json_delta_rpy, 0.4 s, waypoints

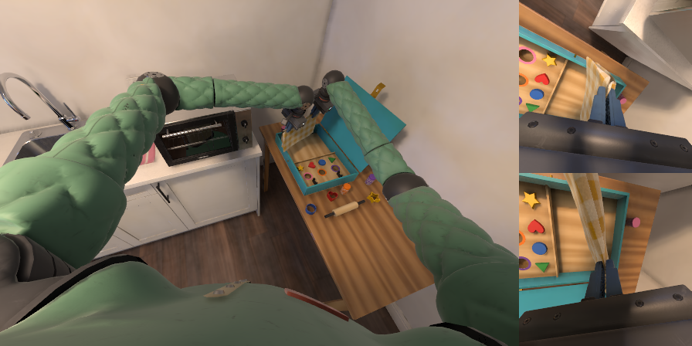R 1006 -105 262, 23 19 -96, 64 71 29, 4. L 882 11 253, 23 19 -96, 64 71 29, 3. Base. Camera 143 13 872, 59 11 -80, 18 -98 0

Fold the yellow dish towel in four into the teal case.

{"right": {"position": {"x": 82.4, "y": -43.5, "z": -7.5}, "rotation": {"roll": 6.7, "pitch": -3.4, "yaw": -15.9}, "grip": 0.06}, "left": {"position": {"x": 119.1, "y": -13.8, "z": 0.4}, "rotation": {"roll": 6.4, "pitch": -3.4, "yaw": -16.0}, "grip": 0.00}}
